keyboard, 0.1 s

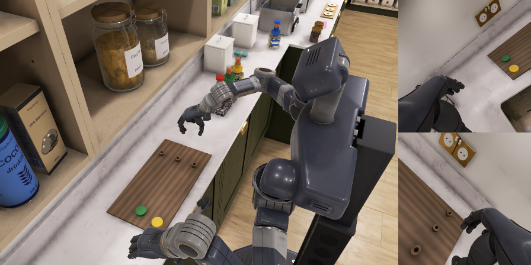R -31 894 967, 0 100 0, -96 0 29, 53, tips 15 13 124, 24 81 125, 6 81 125, -10 40 66, -21 39 60. L -102 787 387, 0 100 0, 90 0 -44, 96, tips 15 12 123, 21 -106 124, 4 -106 125, -13 -107 122, -28 -104 102. Base. Camera 1047, 0 68 73, 100 0 0

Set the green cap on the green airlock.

R> a11 f6 s20 q2
